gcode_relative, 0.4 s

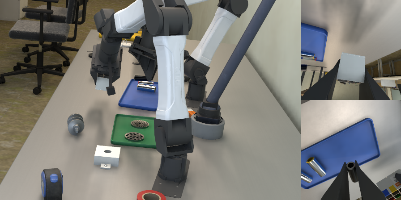R 210 -184 88, 21 12 -97, 14 98 15, 17. L 344 -73 79, 25 -64 -73, 96 28 8, 41. Camera -19 1354 565, 13 -93 -34, -98 -18 11

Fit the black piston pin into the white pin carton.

T1 G91 G1 X-11.1 Y41.8 Z37.6 A9.7 B11.1 C-2.0 S7.1
T2 G91 G1 X-43.0 Y48.9 Z27.5 A1.8 B-7.7 C-13.1 S38.4
